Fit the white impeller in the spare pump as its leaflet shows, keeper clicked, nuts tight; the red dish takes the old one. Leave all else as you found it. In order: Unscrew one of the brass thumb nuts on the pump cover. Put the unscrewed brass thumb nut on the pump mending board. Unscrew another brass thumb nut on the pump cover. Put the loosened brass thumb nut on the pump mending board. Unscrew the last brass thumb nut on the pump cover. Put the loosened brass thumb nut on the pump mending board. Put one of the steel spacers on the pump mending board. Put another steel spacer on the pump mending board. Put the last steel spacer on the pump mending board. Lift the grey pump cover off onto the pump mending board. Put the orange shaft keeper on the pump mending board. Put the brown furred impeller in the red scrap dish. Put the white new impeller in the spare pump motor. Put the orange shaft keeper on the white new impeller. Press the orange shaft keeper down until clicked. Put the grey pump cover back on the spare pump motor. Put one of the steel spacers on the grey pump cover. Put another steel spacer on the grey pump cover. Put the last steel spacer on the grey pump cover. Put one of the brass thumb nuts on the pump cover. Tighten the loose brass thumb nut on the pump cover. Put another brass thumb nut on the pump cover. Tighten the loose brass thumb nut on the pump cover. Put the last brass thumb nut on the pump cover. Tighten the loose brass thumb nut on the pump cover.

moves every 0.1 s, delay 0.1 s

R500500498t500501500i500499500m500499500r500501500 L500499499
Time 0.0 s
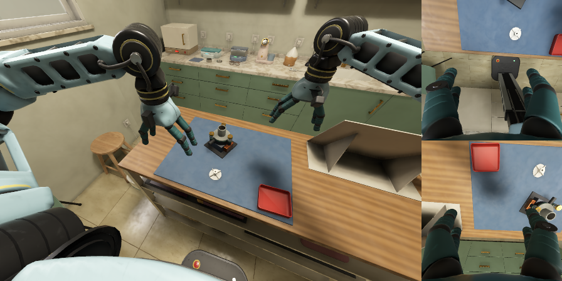C547 R567572341500600500405500530112t519434631i519566631m481566631r481434631e594529270 L470572318500600500595500470112t519566631i519434631m481434631r481566631e397530298 E517547

Rt500512500i500488500m500488500r500512500
R500499498500499500500
Rt500511500i500489500m500489500r500511500
Rt500510499i500490499m500490499r500510499
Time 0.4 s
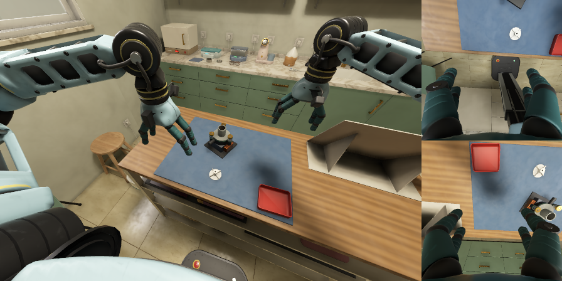C547 R567572341500600500404500529093t519446631i519555632m481555632r481445632e594529270 L470572318500600500595500470112t519566631i519434631m481434631r481566631e397530298 E517547

Rt500511500i500490500m500490500r500510500
Rt500511500i500489500m500489500r500511500
R501500499t500512500i500489500m500489500r500511500
Rt500512500i500489500m500489500r500511500
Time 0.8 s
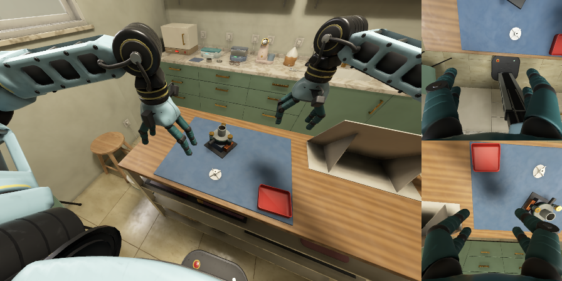C547 R567572341500600500404500529069t519459631i519543631m481543631r481457631e594529270 L470572318500600500595500470112t519566631i519434631m481434631r481566631e397530298 E517547

Rt500512500i500489500m500489500r500511500
Rt500512500i500489500m500489500r500511500
Rt500507500i500488500m500488500r500512500
Rt500505500i500489500m500489500r500511500
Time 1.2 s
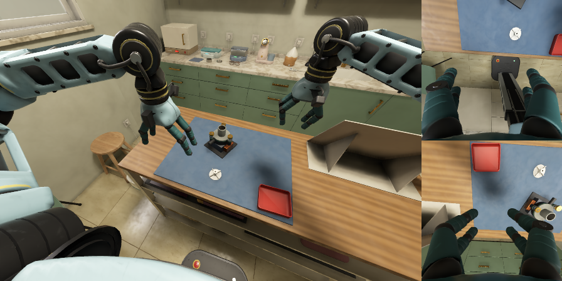C547 R567572341500600500404500529042t519473631i519531632m481531632r481469632e593529270 L470572318500600500595500470112t519566631i519434631m481434631r481566631e397530298 E517547

Rt500504500i500494500m500494500r500506500 B501505501
Rt500504499i500495499m500495499r500505499 B504514503
Rt500513496i500483494m500483494r500517494 B506525505
Rt500501500i500499500m500499500r500501500 B509535507
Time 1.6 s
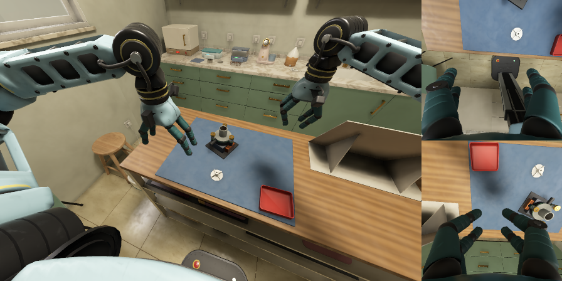C547 R566572341500600500404500529027t519479630i519522631m481522631r481478631e592529271 L470571318499600500595501470112t519566631i519434631m481434631r481566631e395530299 E517547

Rt500498501 B511544508
Ri500507502m500507502r500493502 L496501500 B513551510
B513557511
B514560512
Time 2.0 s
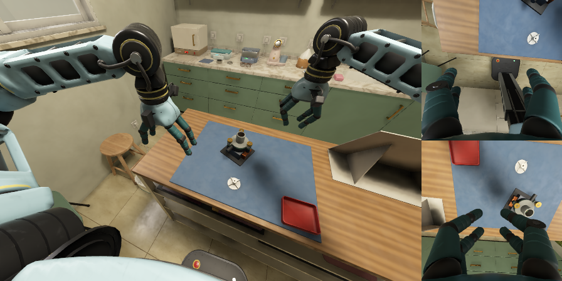C547 R567572341500600500404500529030t519477631i519523631m481523631r481477631e593529270 L470572318500600500595500470112t519566631i519434631m481434631r481566631e397530298 E517547

R499499498 B515562512
B515562512
B514560511
B514556511
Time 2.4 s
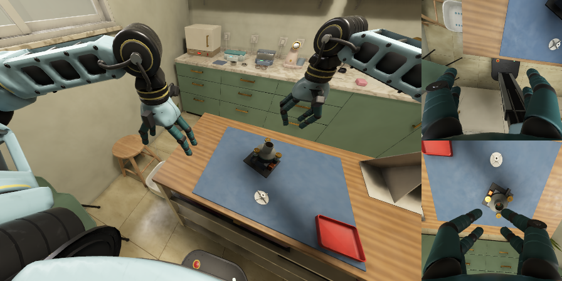C547 R567572341500600500404501529031t519477631i519523631m481523631r481477631e594529270 L470572318500600500595500470112t519566631i519434631m481434631r481566631e398530298 E517547

B513550510
B510543508
B508534506
B506524505
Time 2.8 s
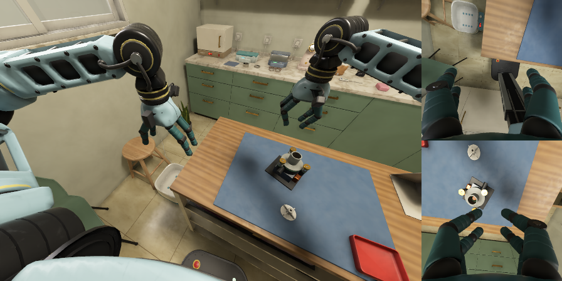C547 R567572340501600499404501529031t519477631i519523631m481523631r481477631e595529269 L471572318500600500595500470112t519566631i519434631m481434631r481566631e399530297 E517547

B504514503
hold
hold
hold
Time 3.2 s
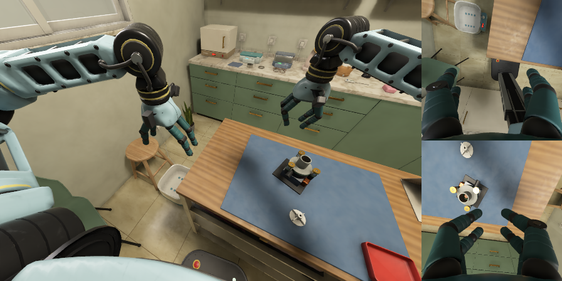C547 R567572341500600500404500529031t519477631i519523631m481523631r481477631e594529269 L471572318500600500595500470112t519566631i519434631m481434631r481566631e398530298 E517547

hold
hold
hold
hold
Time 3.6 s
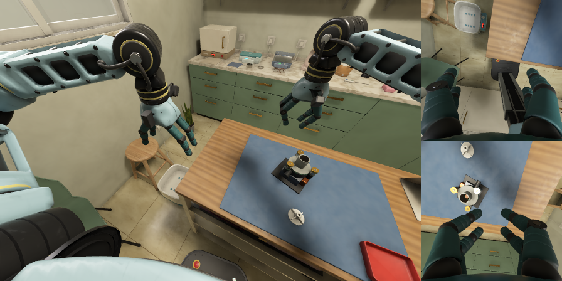C547 R567572341500600500404500529031t519477631i519523631m481523631r481477631e594529270 L470572318500600500595500470112t519566631i519434631m481434631r481566631e398530298 E517547

hold
hold
E493500
E472500
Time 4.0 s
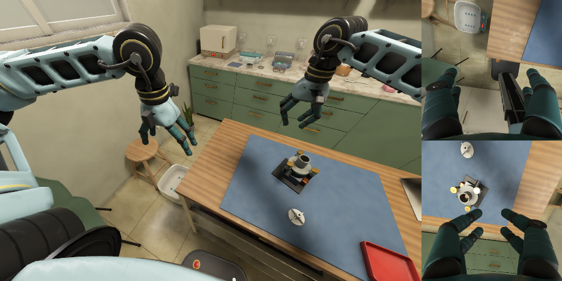C547 R566572341500600500404500529031t519477631i519523631m481523631r481477631e593529270 L470572318500600500596500470112t519566631i519434631m481434631r481566631e397530298 E517547

E439500
E406500
E382499
E373499
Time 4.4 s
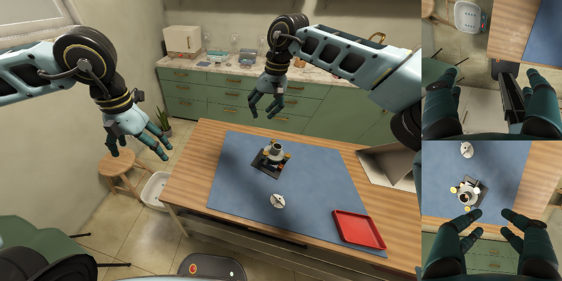C547 R528572357500600500400500497031t519477631i519523631m481523631r481477631e576529298 L444572304500600500600500502112t519566631i519434631m481434631r481566631e381530262 E498547

E382499
E408500
E444500
hold
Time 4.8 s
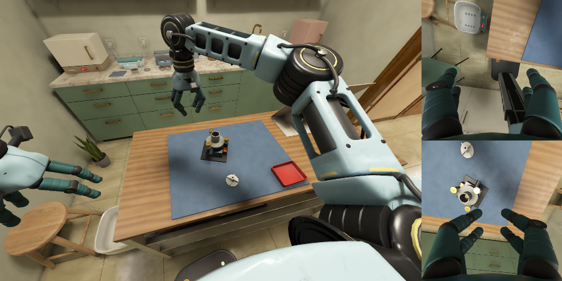C547 R473572358500600500410500456031t519477631i519523631m481523631r481477631e541529325 L418572275500600500590500544112t519566631i519434631m481434631r481566631e379530210 E474547

hold
hold
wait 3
R503499502500502500500
R506500507500506500500
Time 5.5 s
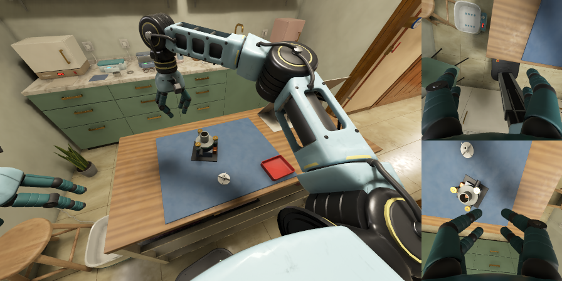C547 R468572357500600500412500453031t519477631i519523631m481523631r481477631e538529326 L417572272500600500588500547112t519566631i519434631m481434631r481566631e380530206 E472547

R511502514500513500500
R516505521500520500500
R522509528500529500500
R527514534500537500500
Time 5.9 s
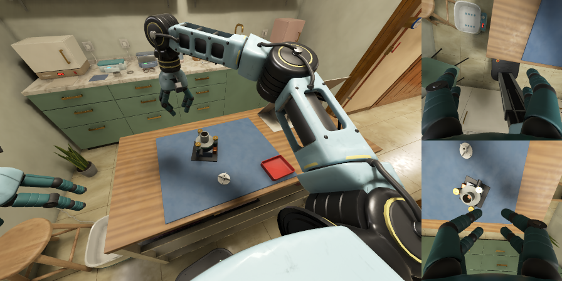C547 R472573362501600500406500467031t519477631i519523631m481523631r481477631e539530327 L417572272500600500588500547112t519566631i519434631m481434631r481566631e380530206 E472547

R530519537501542501500
R531523538501543501500
R530529536501541500500
R527533533501536500500
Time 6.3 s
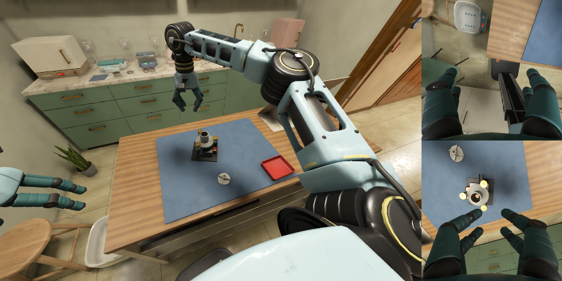C547 R481579374500600500401500514031t519477631i519523631m481523631r481476631e542534328 L417572272500600500588500547112t519566631i519434631m481434631r481566631e380530206 E472547

R521537526501527500500
R515536518501517500500
R510530510
R506522505
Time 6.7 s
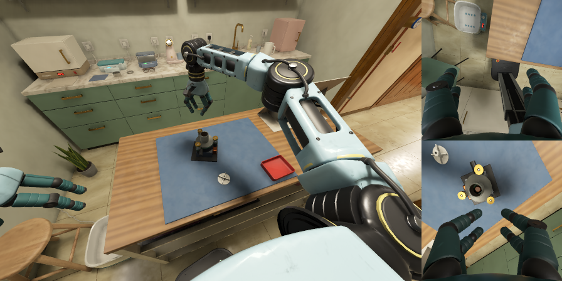C547 R488591383500600500410500543031t519477631i519523631m481523631r481476631e543539329 L417572272500600500588500547112t519566631i519434631m481434631r481566631e380530206 E472547

R503514502
R501508500
R501504499
hold
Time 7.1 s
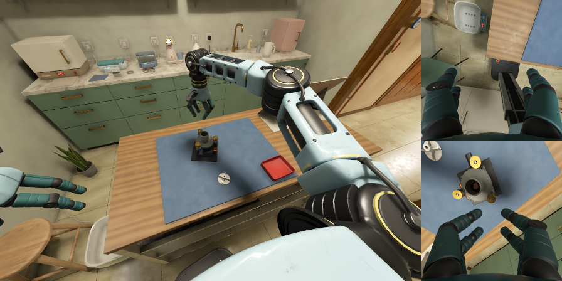C547 R489597384500600500410500544031t519477631i519523631m481523631r481476631e543541330 L417572272500600500588500547112t519566631i519434631m481434631r481566631e380530206 E472547

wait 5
R501499498
hold
R501499498500501500500
hold
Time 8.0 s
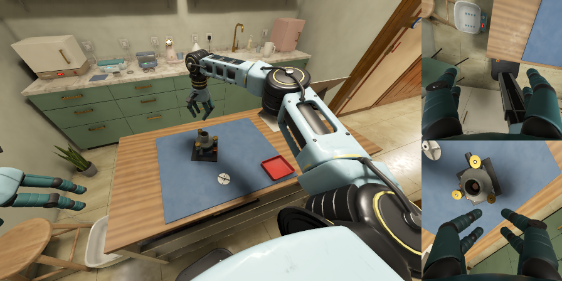C547 R489597384500600500410500544031t519477631i519523631m481523631r481476631e544541330 L417572272500600500588500547112t519566631i519434631m481434631r481566631e380530206 E472547

hold
hold
R501505498500499500500
R501511498
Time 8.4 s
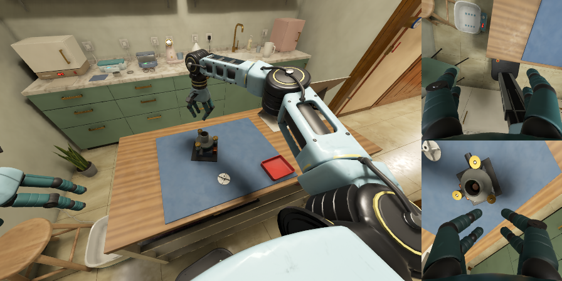C547 R489597384500600500410500544031t519477631i519523631m481523631r481476631e544541330 L417572272500600500588500547112t519566631i519434631m481434631r481566631e380530206 E472547

R501520497500497500500
R501527497500496501500
R501532497500496501500
R501534498
